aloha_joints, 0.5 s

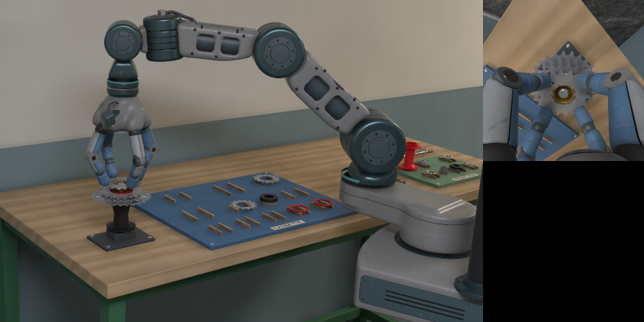R joints 15 -48 42 54 -2 84 59, 630 226 127, 0 0 -100, 91 -40 0, 53, tips 0 -36 157, 36 0 158, 0 36 158, -36 0 158. Torso joints 508. Base. Camera -258 1447 605, 44 -85 -28, -88 -47 5
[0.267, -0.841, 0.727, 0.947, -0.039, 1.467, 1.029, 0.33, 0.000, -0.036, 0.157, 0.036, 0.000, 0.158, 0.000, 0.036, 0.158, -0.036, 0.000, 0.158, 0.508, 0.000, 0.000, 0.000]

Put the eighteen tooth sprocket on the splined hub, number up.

[0.277, -0.854, 0.735, 0.965, -0.032, 1.440, 1.025, 0.24, 0.000, -0.028, 0.155, 0.024, 0.000, 0.154, 0.000, 0.024, 0.154, -0.024, 0.000, 0.154, 0.508, 0.000, 0.000, 0.000]
